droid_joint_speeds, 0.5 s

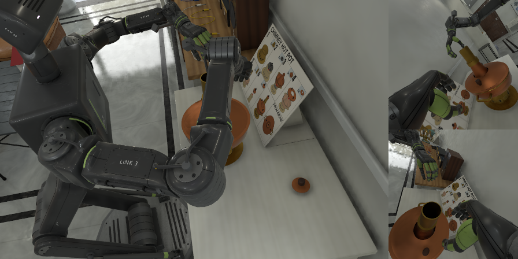R joints 98 39 -80 101 -84 64 -159, 478 -43 1063, -13 13 -98, 68 73 1, 63, tips 15 7 124, 21 85 125, 4 86 126, -13 86 122, -28 89 109. L joints 40 67 -34 99 -48 57 118, 468 236 992, 18 -51 -84, -29 79 -54, 42, tips 15 -18 125, 21 -75 125, 4 -75 125, -13 -76 122, -27 -78 109. Torso joints 389. Base. Camera 282 -697 1623, 7 68 -73, 95 -26 -15

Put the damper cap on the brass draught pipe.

[-0.26, 0.26, -0.19, -0.07, -0.40, -0.31, 0.19, 0.34, 0.000, 0.000, 0.000, 0.000, 0.000, 0.000, 0.000, 0.000, 0.000, 0.000, 0.000, 0.000, 0.000, 0.000, 0.000, 0.00, 0.00, 0.00, 0.00, 0.00, 0.00, 0.00, 0.56, 0.000, 0.000, 0.000, 0.000, 0.000, 0.000, 0.000, 0.000, 0.000, 0.000, 0.000, 0.000, 0.000, 0.000, 0.000, 0.001, 0.000, 0.000, 0.000]
